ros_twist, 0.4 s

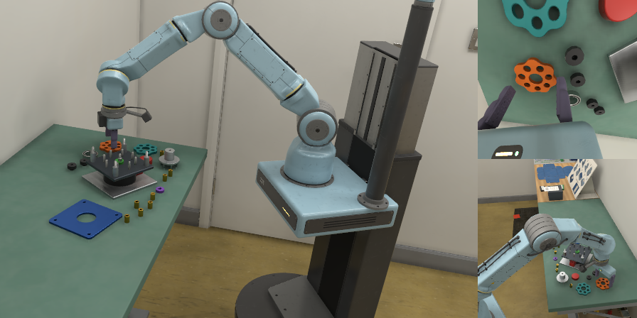R 626 -142 33, 0 -1 -100, -6 100 -1, 72. Base. Camera 825 1254 692, -35 -83 -44, -93 34 11

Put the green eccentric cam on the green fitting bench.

twist: {linear: {x: 0.006, y: 0.133, z: 0.155}, angular: {x: 0.00, y: 0.00, z: 0.00}}
gripper: {position: 0.032}
cmd_vel: {linear: {x: 0.000, y: 0.000}, angular: {z: 0.000}}
